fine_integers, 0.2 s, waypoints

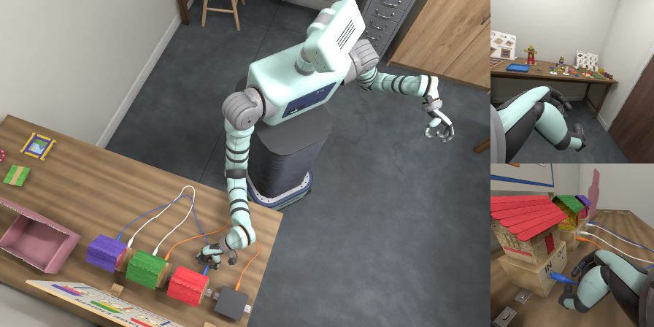R 424 -560 34, 51 -48 -72, -73 -68 -6, 9, tips 15 24 90, 15 55 91, 5 37 62. L 419 377 201, 60 -60 -53, -71 -71 0, 17, tips 14 -19 90, 14 -60 92, 5 -37 63. Base. Camera 560 -477 1210, -34 18 -92, 45 89 0
42417,-55965,3372,24697,-11033,10308,872,1461,2433,9034,1456,5452,9132,539,3679,6190,41944,37675,20125,22731,-9392,12601,1698,1397,-1881,9039,1389,-5976,9157,490,-3703,6289,0,0,0

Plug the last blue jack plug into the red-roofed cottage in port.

42398,-55985,3347,24687,-11076,10357,790,1463,2527,9034,1448,5264,9180,538,3670,6142,41961,37673,20117,22729,-9382,12594,1732,1403,-1811,9065,1400,-5989,9145,535,-3690,6358,20,11,-2
